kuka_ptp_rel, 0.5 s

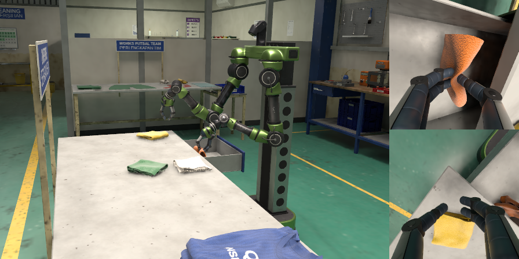R joints 0 25 112 -28 -104 -150, 589 -267 907, 0 1 -100, -71 71 0, 22, tips 0 -20 146, 12 19 147, -12 19 146. L joints -33 -15 126 -33 -61 -144, 452 71 762, 34 0 -94, 94 0 34, 2, tips 0 12 144, 12 -8 145, -12 -7 145. Torso joints 488. Base. Camera 1231 2202 1441, -31 -92 -23, -95 32 1

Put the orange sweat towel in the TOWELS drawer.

R: PTP_REL {A1 0.00, A2 0.02, A3 -0.06, A4 0.01, A5 0.02, A6 0.01}
R: GRIP(22.6)
L: PTP_REL {A1 -5.33, A2 -5.15, A3 3.64, A4 -4.54, A5 -1.73, A6 5.60}
L: GRIP(0.0)
